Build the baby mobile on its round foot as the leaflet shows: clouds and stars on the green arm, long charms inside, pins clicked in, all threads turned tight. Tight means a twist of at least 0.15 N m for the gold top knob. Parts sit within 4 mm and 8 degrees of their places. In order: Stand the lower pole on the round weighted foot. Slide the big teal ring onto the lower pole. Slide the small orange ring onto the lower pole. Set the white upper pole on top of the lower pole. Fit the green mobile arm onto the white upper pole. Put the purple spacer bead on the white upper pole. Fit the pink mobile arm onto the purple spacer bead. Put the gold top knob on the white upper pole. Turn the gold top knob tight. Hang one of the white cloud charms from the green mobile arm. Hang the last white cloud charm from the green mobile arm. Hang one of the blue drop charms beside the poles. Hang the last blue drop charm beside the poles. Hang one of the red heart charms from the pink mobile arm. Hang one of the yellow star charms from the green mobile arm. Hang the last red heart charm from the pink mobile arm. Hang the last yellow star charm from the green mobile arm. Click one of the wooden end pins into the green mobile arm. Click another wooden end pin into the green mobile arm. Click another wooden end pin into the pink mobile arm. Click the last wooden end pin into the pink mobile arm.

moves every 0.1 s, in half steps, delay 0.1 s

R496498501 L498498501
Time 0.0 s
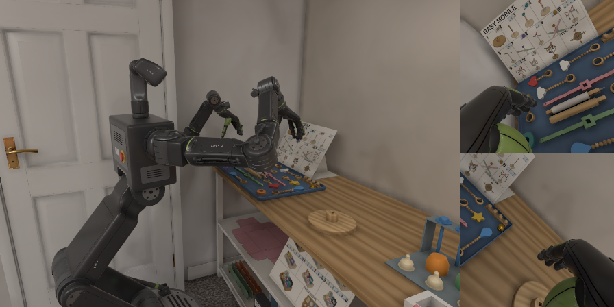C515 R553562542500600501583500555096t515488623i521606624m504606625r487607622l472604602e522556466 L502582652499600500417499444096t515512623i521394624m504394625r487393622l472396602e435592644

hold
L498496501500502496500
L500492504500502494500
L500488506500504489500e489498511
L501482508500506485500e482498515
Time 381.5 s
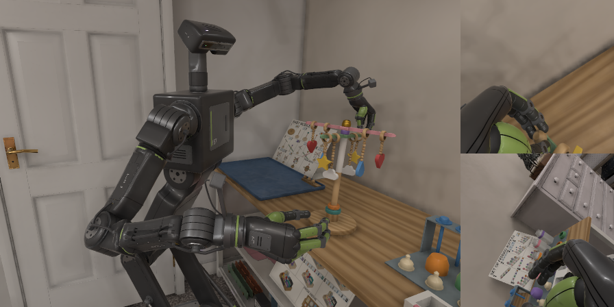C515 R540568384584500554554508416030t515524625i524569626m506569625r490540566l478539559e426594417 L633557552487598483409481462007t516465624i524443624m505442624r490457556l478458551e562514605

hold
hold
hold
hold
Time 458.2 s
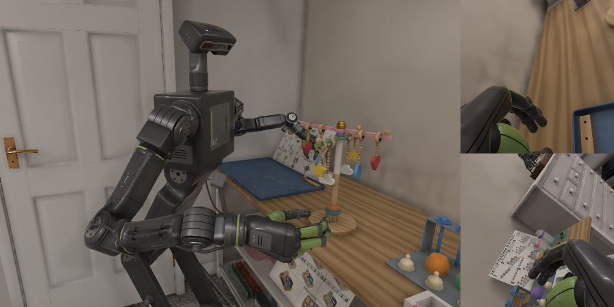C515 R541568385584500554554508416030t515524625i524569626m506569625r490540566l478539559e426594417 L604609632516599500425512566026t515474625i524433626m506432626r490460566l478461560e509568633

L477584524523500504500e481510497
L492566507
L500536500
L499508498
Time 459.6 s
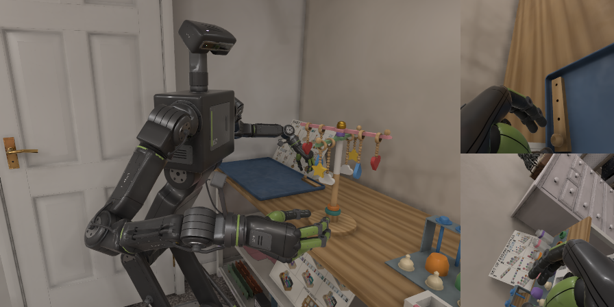C515 R541568385584500554554508416030t515524625i524569626m506569625r490540566l478539559e426594417 L599626637513598514425501566026t515474625i524433626m506432626r490460566l478461560e505571632

L499536498
L497540499
L500532500
L500518500
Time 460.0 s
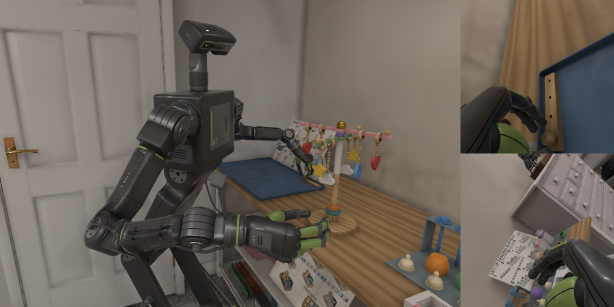C515 R541568385584500554554508416030t515524625i524569626m506569625r490540566l478539559e426594417 L599632637514598515425500566026t515474625i524433626m506432626r490460566l478461560e505574631

L499504498
hold
hold
Lt500493500i500506500m500507500
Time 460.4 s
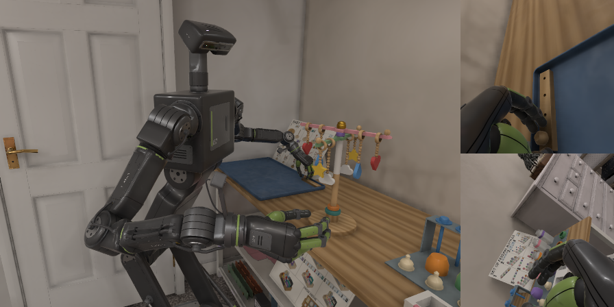C515 R541568385584500554554508416030t515524625i524569626m506569625r490540566l478539559e426594417 L599635637514598515425500566026t515474625i524433626m506432626r490460566l478461560e506575630

Lt500489500m500511500
Lt500494500i500507500m500506500
Lt500497499i500506499m500503499
Lt501491497i499505498m500506497r500500499l501500499
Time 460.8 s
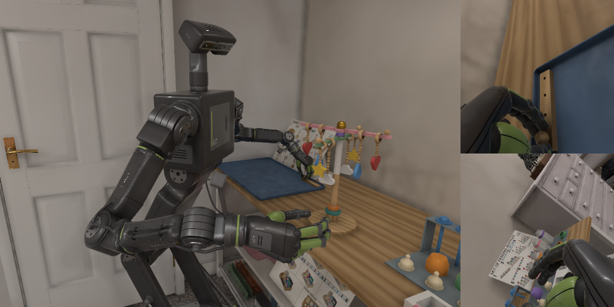C515 R541568385584500554554508416030t515524625i524569626m506569625r490540566l478539559e426594417 L599635637514598515425500566013t515467625i524440626m507439626r490460566l478461560e506575630

Lt502481493i498507497m499510495r500500497l501500497
L500494500t502478492i498508497m499511495
L500470500t501483494i499506498m499509496r500500497l501500497
L500444496r500500497
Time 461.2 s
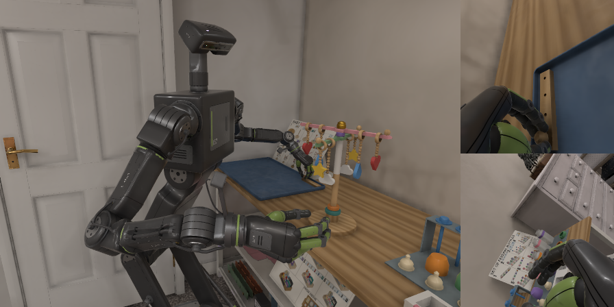C515 R541568385584500554554508416030t515524625i524569626m506569625r490540566l478539559e426594417 L599634637513598515425500566009t516465624i523442625m506440625r490460563l479461557e506575630

L508426477494502502500m500510496r500500497l500500498
L521418455487502501500t500485495r500500497l500500498e514470514
L533428431478504500500
L543440412472506500500i498507497r500499497l500499498
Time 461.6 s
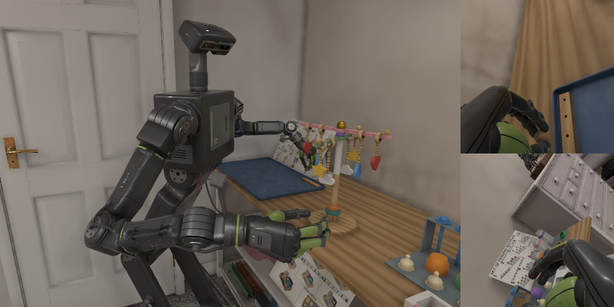C515 R541568385584500554554508416030t515524625i524569626m506569625r490540566l478539559e426594417 L603618630514599508426505567009t516465624i524442625m506440626r490460560l479461554e506569633

L546446405472504500500l500499498
L544446403472504500500l500499498
L542444404470506501500t500482494m499511495r499499499
L540440405472506500500t500480492i499508497m499512494l500499499e547484494
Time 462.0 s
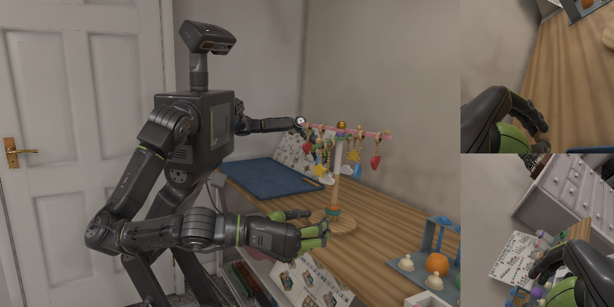C515 R541568385584500554554508416030t515524625i524569626m506569625r490540566l478539559e426594417 L612607609513598487428518567009t516465624i523442625m506440626r490459557l479459552e515567632

L536440406472506500500t500478491i498510497m500513494r500499499e545482493
L534440407474506499500m500514493r500498499l500499499
L530446422478506500500
L520460443482504498500
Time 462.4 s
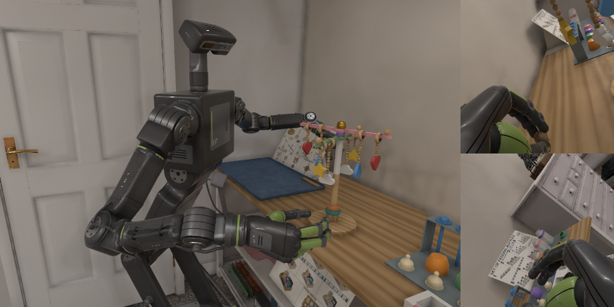C515 R541568385584500554554508416030t515524625i524569626m506569625r490540566l478539559e426594417 L620594588511594468431530566008t516464624i523442625m506440626r490458556l478458551e526564630

L509478468
Lt499482493i499508497m500512494
Lt498486495i499506498m500510495
L498498501
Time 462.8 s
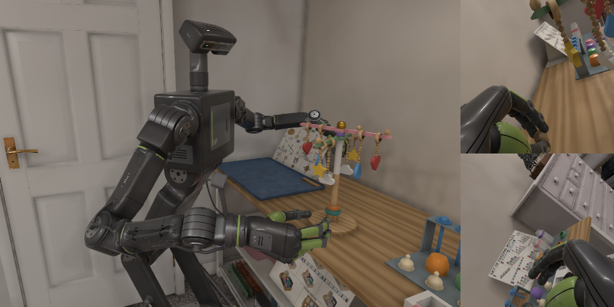C515 R541568385584500554554508416030t515524625i524569626m506569625r490540566l478539559e426594417 L622590582511592462432535565008t516464624i524443625m505440626r490457556l478458551e530563629

Li499505498
hold
B497499503
L500498500500502500500 B486496513
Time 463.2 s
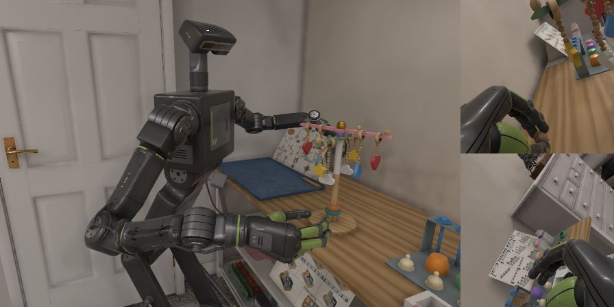C515 R541568385584500555554508416030t515524625i524569626m506569625r490540566l478539559e426594417 L622590582511592462432535565008t515464624i524443625m505440625r490457556l478458551e530563629

B472493526
B459489537
B449486546
B445485550
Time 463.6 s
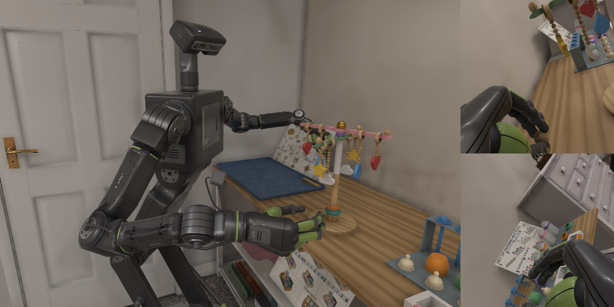C515 R538568393579500562561508421030t515524625i524569626m506569625r490540566l478539559e421594416 L603591597514592463427534559008t515464624i524443625m505440625r490457556l478458551e510563634

B446485549
L505500496 B452486544
B461489536
B474493525
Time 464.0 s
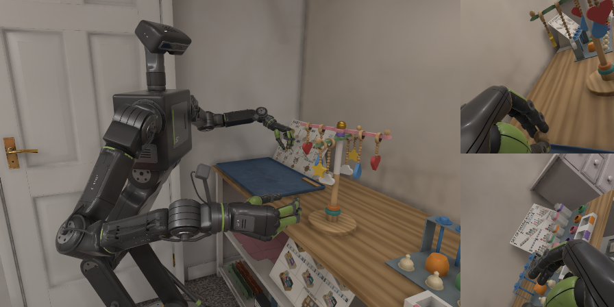C515 R530568406569499572572507431030t515524625i524569626m506569625r490540566l478539559e413594411 L565590617520592465420535548008t515464624i524443625m505440625r490457556l478458551e469564641

B488497511
hold
hold
hold
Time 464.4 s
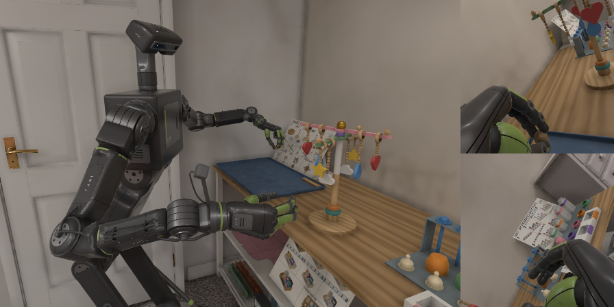C515 R530568408567500574574508433030t515524625i524569626m506569625r490540566l478539559e411594410 L558590620520592466418535546008t515464624i524443625m505440625r490457556l478458551e457564641

Lt497486495m501511495
hold
hold
hold
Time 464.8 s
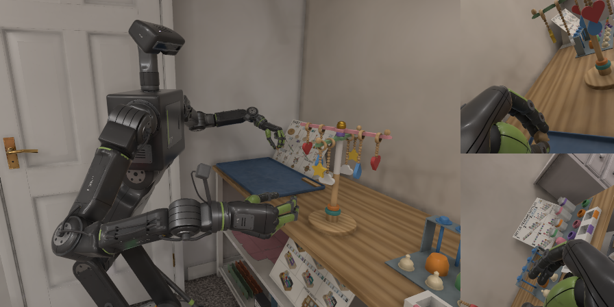C515 R529568409567500574574508433030t515524625i524569626m506569625r490540566l478539559e411594410 L558590620520592466418535546009t514465624i524443625m507439626r490457556l478458551e456564642

hold
L511468479492504497500
L522434457482506492500t500485495i499503499
L529412442477508492500
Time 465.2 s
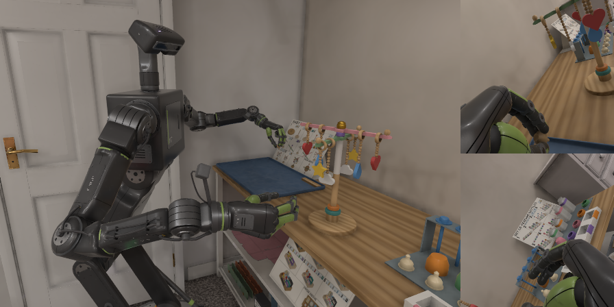C515 R530568409567500574574508433030t515524625i524569626m506569625r490540566l478539559e411594410 L560586617521590462420538546009t513465624i524444624m507439626r490457556l478458551e457563641

L529404433477510492500
L530402428481512490500
L528404423484512493500t502482493i499504498m499513493
L524406418491510495500t502484494m499512494
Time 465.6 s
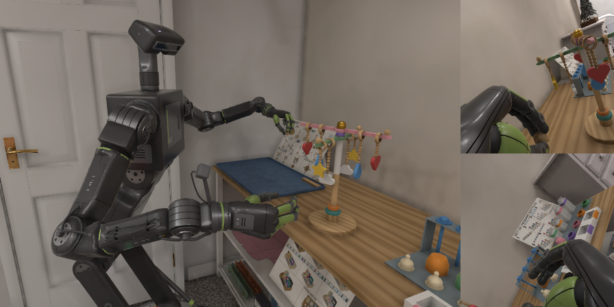C515 R530568409567500574574508433030t515524625i524569626m506569625r490540566l478539559e411594410 L566566602523582447426550545009t513465624i524443624m507439626r490457556l478458551e467563639

L520408415499510496500t502482494m499513494
L515412406506512498500t502480492i499506498m499514493
L510414399516510498500t502482494i499505499m499513494
L505422393530508499500t502480492i498505498m499514493
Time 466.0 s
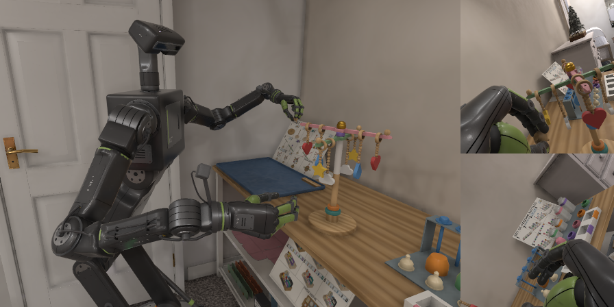C515 R530568409567500574574508433030t515524625i524569626m506569625r490540566l478539559e411594410 L571547582519582447431550552008t514465624i524443624m507439625r490457556l478458551e482559634

L503432387541506501500t502478491i498507497m499516492
L501448388555504502500
L498464396562500504500
L497482409563498503500
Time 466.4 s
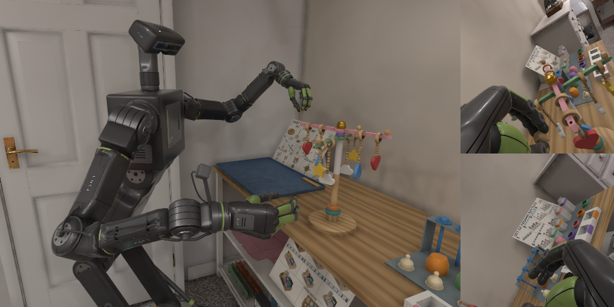C515 R530568408567500574574508433030t515524625i524569626m506569625r490540566l478539559e411594410 L572535560515596478432527569008t514464624i524444624m507439625r490457556l478458551e501547622

L497500426558496501500
L496524457537498501500t502481493i499505499m498514494
L497540486513500499500t502484494i499503499m498513494
L497532503502500499500t501485495
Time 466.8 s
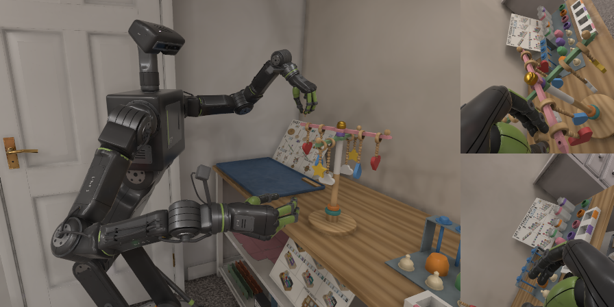C515 R530569408567500574574508433030t515524625i524569626m506569625r490540566l478539559e410594410 L572538547513598512431500572008t514464624i524443625m506439625r490457556l478458551e513535607

hold
Lt500486495m501512495
hold
hold
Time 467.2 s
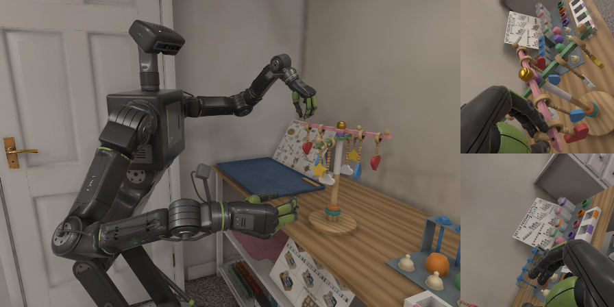C515 R530568408567500574574508433030t515524625i524569626m506569625r490540566l478539559e410594410 L572541548514598513431501572009t515465624i524442625m506440625r490457556l478458551e512538607

hold
L497498503
L496498506
hold
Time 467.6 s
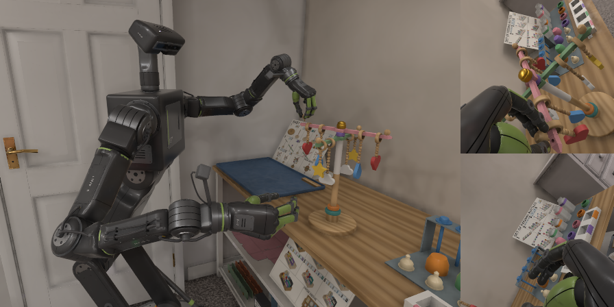C515 R530568408567500574574508433030t515524625i524569626m506569625r490540566l478539559e410594410 L572541548514598512431501572009t516465624i524442625m507440625r490457556l478458551e512538607

hold
hold
L496500500
L493502498
hold
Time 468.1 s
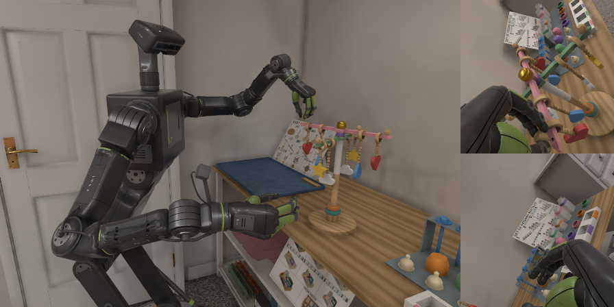C515 R530568408567500574574508433030t515524625i524569626m506569625r490540566l478539559e410594410 L571541548514598512431501572009t516465624i524442625m507440625r490457556l478458551e512538608

hold
L496498501
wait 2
L499500503
L499504503
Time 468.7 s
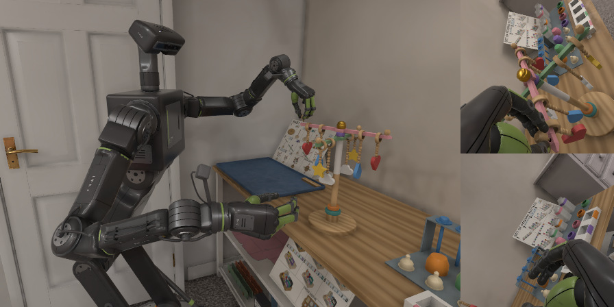C515 R530568408567500574574508433030t515524625i524569626m506569625r490540566l478539559e410594410 L571541548514598512431501572009t516465624i524442625m507440625r490457556l478458551e512538608

L499504503
L499504503t498485495m499512494
hold
hold
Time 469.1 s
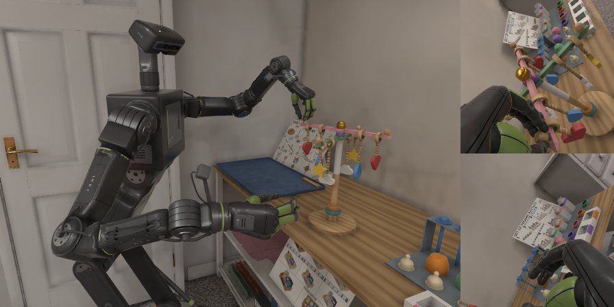C515 R530568408567500574574508433030t515524625i524569626m506569625r490540566l478539559e410594410 L571543548514598512431501572009t515465624i524442624m506440625r490457556l478458551e512539608

hold
hold
hold
Lt501485494i499503499
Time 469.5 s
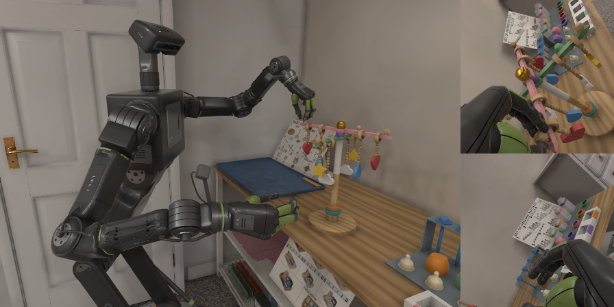C515 R530568408567500574574508433030t515524625i524569626m506569625r490540566l478539559e410594410 L571543548514598512431501572009t514465624i524443624m506440625r490457556l478458551e512539608

hold
hold
hold
hold
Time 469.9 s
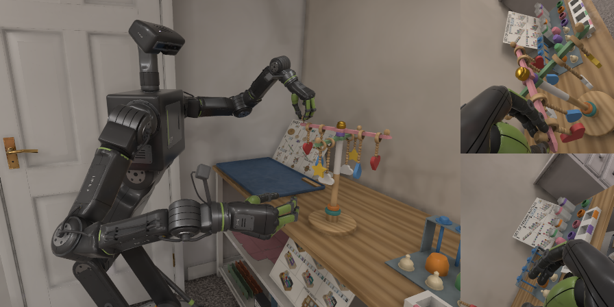C515 R530568408567500574574508433030t515524625i524569626m506569625r490540566l478539559e410594410 L571543548514598512431501572009t514465623i524443624m506440625r490457556l478458551e512539608

hold
hold
hold
hold
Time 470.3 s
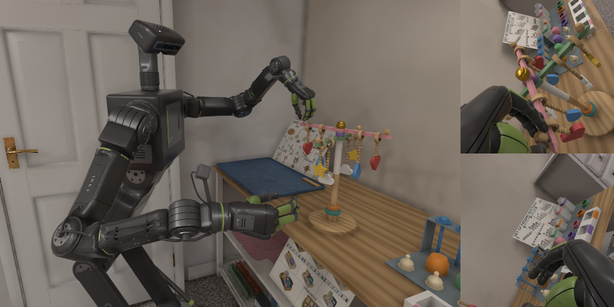C515 R530568408567500574574508433030t515524625i524569626m506569625r490540566l478539559e410594410 L571543548514598512431501572009t514465623i524442624m506440625r490457556l478458551e512539608

L494504513490500502500
L489510521480500504500
L485512527479500502500
L482512526485500500500
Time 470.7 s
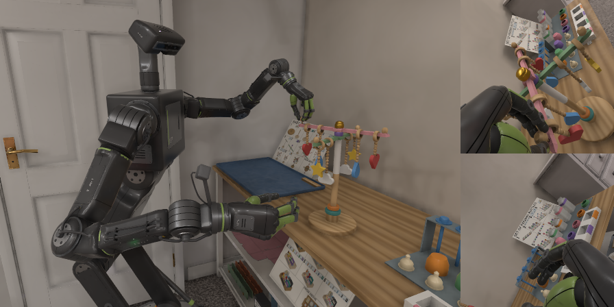C515 R530568408567500574574508433030t515524625i524569626m506569625r490540566l478539559e410594410 L570544550513599503431506572009t514465623i524442625m506440625r490457556l478458551e510542612

L481514523488500496500
L483512517491500493500e469516536
L489508511
hold
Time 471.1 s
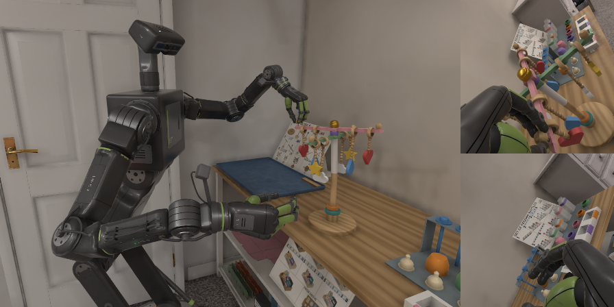C515 R530568408567500574574508433030t515524625i524569626m506569625r490540566l478539559e410594410 L567547554516599495431515571009t514465623i524442625m506440625r490457556l478458551e503546619

Lt501485495
hold
hold
L496498501
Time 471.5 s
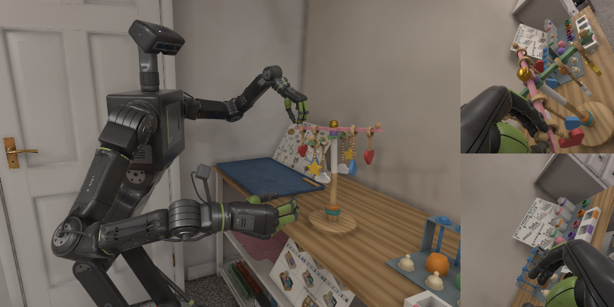C515 R530568408567500574574508433030t515524625i524569626m506569625r490540566l478539559e411594410 L567547554516599496431514571009t515465623i524442625m506440625r490457556l478458551e503546620

hold
hold
hold
hold
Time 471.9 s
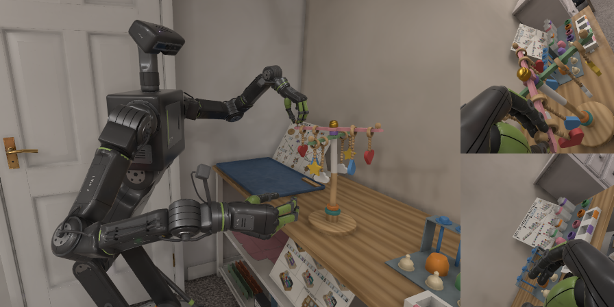C515 R530568408567500574574508433030t515524625i524569626m506569625r490540566l478539559e411594410 L566547554516599496431514571009t515465624i524442625m506440625r490457556l478458551e503546620

hold
hold
L497504503496502500500
L494508507494502500500
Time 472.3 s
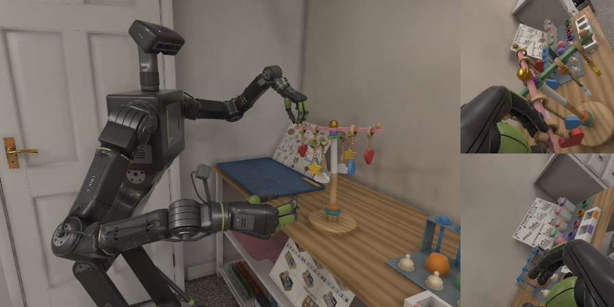C515 R530568408567500574574508433030t515524625i524569626m506569625r490540566l478539559e411594410 L566547554516599495431515571009t515465624i524442625m506440625r490457556l478458551e503546620

L494510507491500499500t501484495i499504499m499512494
L496512506491500499500t502481493i499505498m499513493
Lt502479492i499507498m499514493
L498506501t502478491m500514493
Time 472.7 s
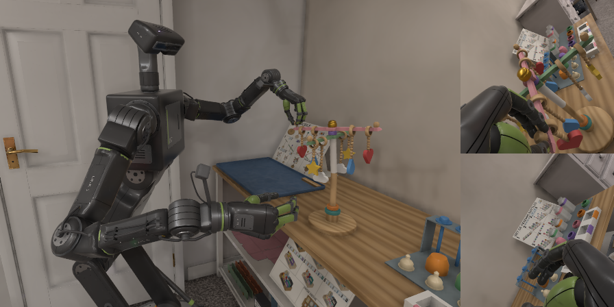C515 R529568408567500574574508433030t515524625i524569626m506569625r490540566l478539559e411594410 L566549555516598489432519571008t515465624i524443624m505441624r490457556l478458551e500549623

hold
hold
hold
hold
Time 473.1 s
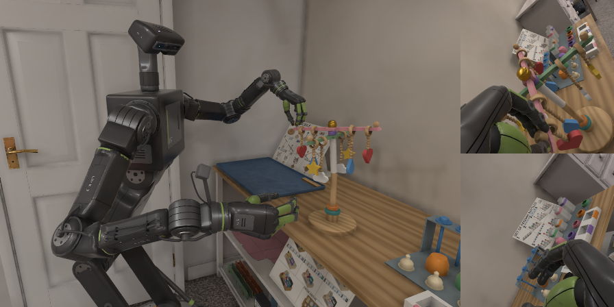C515 R530568408567500574574508433030t515524625i524569626m506569625r490540566l478539559e411594410 L566549555516598489432519571008t516465623i524443625m507441624r490457556l478458551e499549623

hold
L498506501499502503500
L499512503495502504500
L499514503494502502500
L499516503494502502500
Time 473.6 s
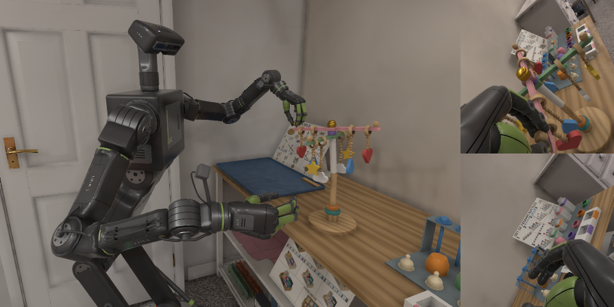C515 R530568408567500574574508433030t515524625i524569626m506569625r490540566l478539559e411594410 L565550555515598488432519571008t516465623i524443625m507441624r490457556l478458551e499549623

L498520501494502502500
L500520500
L502516499497500503500
L500510500499500503500
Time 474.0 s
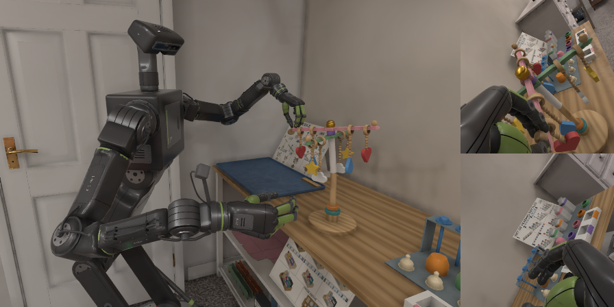C515 R529568408567500574574508433030t515524625i524569626m506569625r490540566l478539559e411594410 L565552556514598484433522571008t516465623i524443625m507441624r490457556l478458551e497551625

Lt500478491i498507497
hold
L503506497
L505498491509500501500
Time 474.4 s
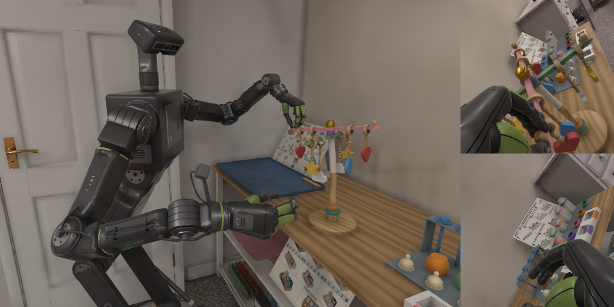C515 R529568408567500574574508433030t515524625i524569626m506569625r490540566l478539559e411594410 L565552556514598483432522570008t516465623i524443625m507441624r490457556l478458551e497551625

L508488486516500502500
L511482483519500503500
L512480480517500504500
L514480480514500503500t499481493i498506498m499512494
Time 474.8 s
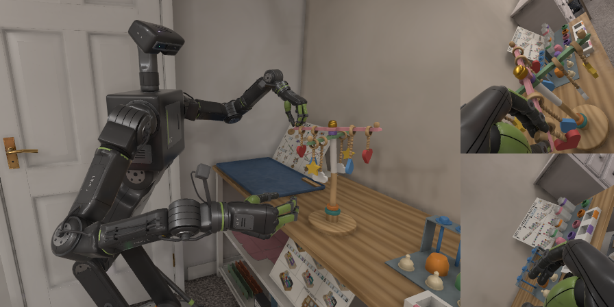C515 R530568408567500574574508433030t515524625i524569626m506569625r490540566l478539559e411594410 L567550554512599492432514572008t516465623i524443624m507441624r490457556l478458551e502548620

L512482482511500502500t498486495i499503499m499510495
L511484485510500503500
L510484487508500503500i499504499
L509484490506500504500
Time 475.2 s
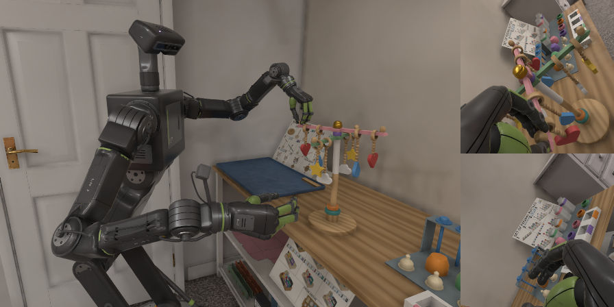C515 R530568408567500574574508433030t515524625i524569626m506569625r490540566l478539559e411594410 L570547550509600501432505573009t515465624i524442625m506440624r490457556l478458551e509543613

L507486491506500504500
L504488494
hold
hold
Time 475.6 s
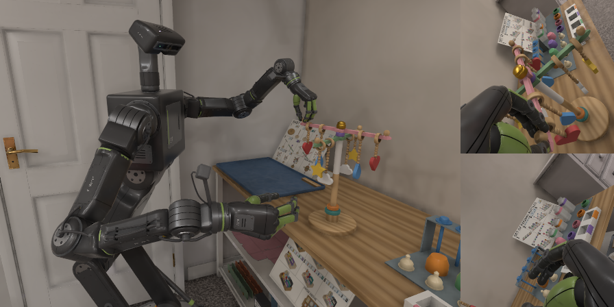C515 R530568408567500574574508433030t515524625i524569626m506569625r490540566l478539559e410594410 L572544548506600505432500573009t515465624i524442625m506440624r490457556l478458551e512540608

hold
hold
hold
L497498503
hold
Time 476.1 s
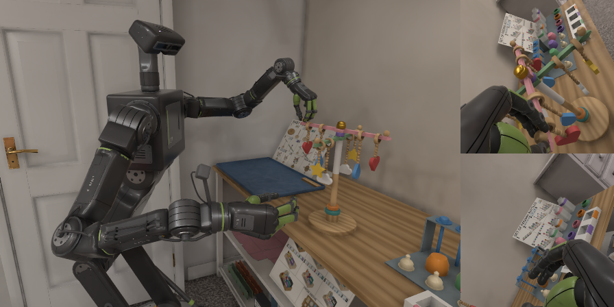C515 R530568408567500574574508433030t515524625i524569626m506569625r490540566l478539559e410594410 L572544548507600505432501573009t515465624i524442625m506440624r490457556l478458551e512540608

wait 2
L496498501500498500500
L496496500
L496496500500498500500
hold
